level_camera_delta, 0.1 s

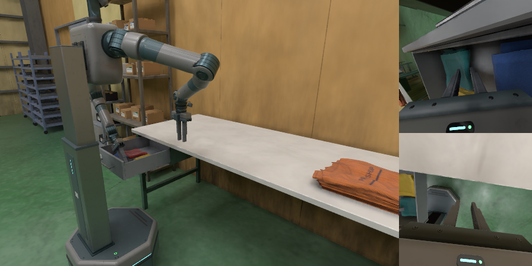R -108 453 1344, 0 100 0, 70 0 -71, 34. L -525 687 1516, 44 79 -44, -55 62 56, 30. Base. Camera 1356, 0 30 96, 100 1 0

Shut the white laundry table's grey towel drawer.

R500500500 L497495503500500500500
